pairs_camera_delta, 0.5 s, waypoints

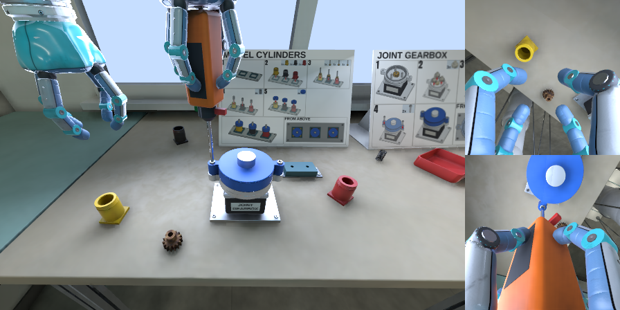R -38 -107 244, 0 82 58, -41 53 -75, 35, tips 0 -24 122, 23 0 122, 0 24 122, -25 0 122. L -215 -51 275, 0 82 57, -1 -57 82, 46, tips 0 30 123, 30 0 123, 0 -30 124, -30 0 123. Base. Head 0 35. Camera 1162, 0 -82 -58

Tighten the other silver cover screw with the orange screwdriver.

R: position x=+0 y=-11 z=-7 rotation rx=-0.3 ry=-1.0 rz=-1.1 grip=-15 thumb thumb_x=+0 thumb_y=+27 thumb_z=-15 index index_x=-35 index_y=-3 index_z=-23 middle middle_x=+0 middle_y=-36 middle_z=-24 ring ring_x=+37 ring_y=+0 ring_z=-23 | L: position x=+0 y=+0 z=+1 grip=-15 thumb thumb_x=+0 thumb_y=-6 thumb_z=+0 index index_x=-8 index_y=+0 index_z=+0 middle middle_x=+0 middle_y=+9 middle_z=-1 ring ring_x=+6 ring_y=+0 ring_z=+0 | head pan=+0.2 tilt=+0.0
